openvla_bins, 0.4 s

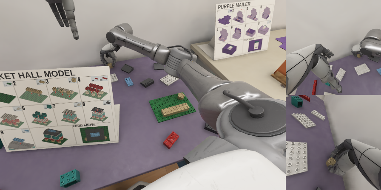R -206 -193 845, 0 65 76, -96 -20 18, 24, tips 15 30 134, 26 70 135, 7 70 135, -11 44 69. L -251 -240 488, 0 66 75, 54 63 -55, 104, tips 9 10 133, 25 -112 135, 6 -113 135, -11 -113 131. Base. Camera 535, 0 -66 -75

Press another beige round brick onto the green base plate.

128 128 127 128 128 128 22 128 128 129 128 128 128 128 128 128 128 128 125 128 128 128 128 128 128 255 128 128 128 128 128 128 128 128 128 128 128 128 128 128 128
